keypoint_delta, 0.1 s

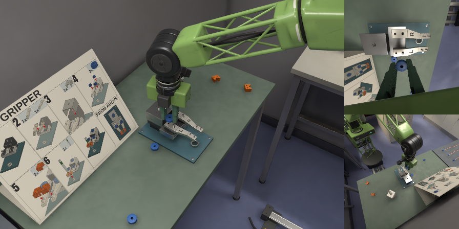R -16 722 655, 1 100 0, 93 -1 -36, 24. Base. Camera 844, -1 73 68, 100 1 0

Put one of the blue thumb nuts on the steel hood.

R479496546520500487477500513 B500500500
